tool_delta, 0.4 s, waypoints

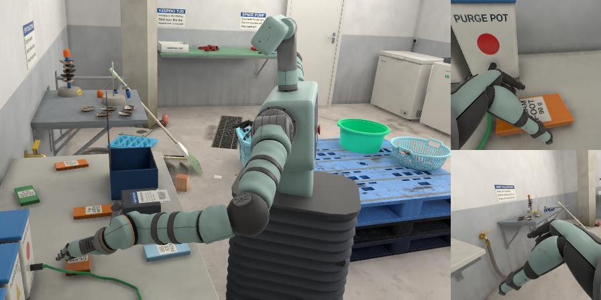R 96 565 1713, -83 45 -32, -47 -26 84, 61, tips 13 -11 103, 13 89 104, 5 37 63. L -343 640 877, -35 72 60, 86 0 50, 58, tips 13 10 103, 13 -85 105, 5 -36 62. Base. Camera 668, 2 36 93, 100 -6 0

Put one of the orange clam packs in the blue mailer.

R500500500500500500501t500500500i501500500m500500500 L490500516500500500478t500485501i500517500m500500499 B500500500
